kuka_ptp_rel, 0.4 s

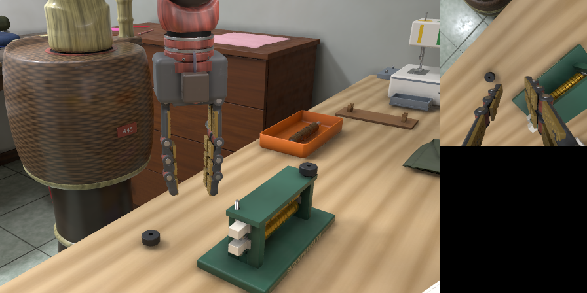R joints 20 34 26 74 0 46 15, 659 -226 105, 0 1 -100, 57 82 0, 42. Torso joints 250. Camera 1055 -620 383, -61 70 -38, 75 66 1

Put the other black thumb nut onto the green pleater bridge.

PTP_REL {A1 4.72, A2 1.91, A3 2.09, A4 0.56, A5 0.12, A6 -4.36, A7 -40.13}
